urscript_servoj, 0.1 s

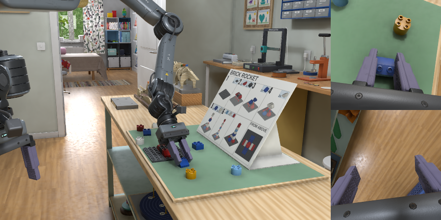R joints 20 -2 8 76 44 -92 116, 532 -311 933, 7 10 -99, 22 -97 -8, 94. L joints 41 42 -105 79 20 -26 -102, 510 220 833, 72 -20 -67, -28 -96 0, 30. Torso joints 611. Base. Camera 1183 -525 1235, -69 68 -23, 70 71 0
servoj([0.3492, -0.0362, 0.1388, 1.3184, 0.7729, -1.6128, 2.0273]) # right
rq_move(0) # right
servoj([0.7118, 0.7269, -1.8309, 1.3725, 0.3477, -0.4478, -1.7821]) # left
rq_move(173) # left
set_torso([0.611])
set_base([0.000, 0.000, 0.0000])

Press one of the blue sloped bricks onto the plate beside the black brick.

servoj([0.7202, 0.7430, -1.8285, 1.4032, 0.3415, -0.4608, -1.7870]) # left
rq_move(255) # left
